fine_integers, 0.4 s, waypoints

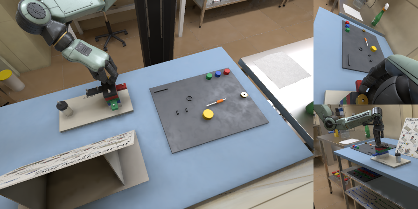R 572 -50 136, 1 1 -100, 6 100 1, 29, tips 19 32 149, 31 80 150, 8 80 150, -14 49 80. Base. Camera 936 246 600, -51 -14 -85, -20 98 -4
57229,-5020,13556,947,31311,103,2879,1904,3225,14876,3114,8039,15033,818,7988,14960,-1367,4855,7971,0,0,0

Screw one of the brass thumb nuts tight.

57126,-5002,13610,926,31370,98,2916,1870,3278,14880,3115,8063,15031,823,8039,14963,-1365,4837,7953,0,1,1
